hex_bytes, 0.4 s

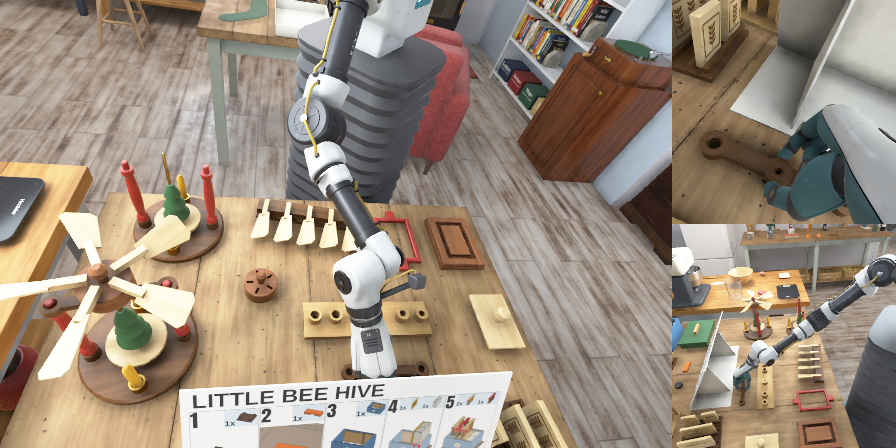R 218 699 258, 34 94 4, 11 0 -99, 13, tips 16 28 124, 15 67 125, 6 44 67, -10 41 59, -21 40 54. Base. Camera 714, 12 74 66, 99 -17 0

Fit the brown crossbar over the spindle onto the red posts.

8CB7E76C486380070DFFF7FD8297F38057DC7F380180D7E57FB80A7ED7FC80A7F2800800800
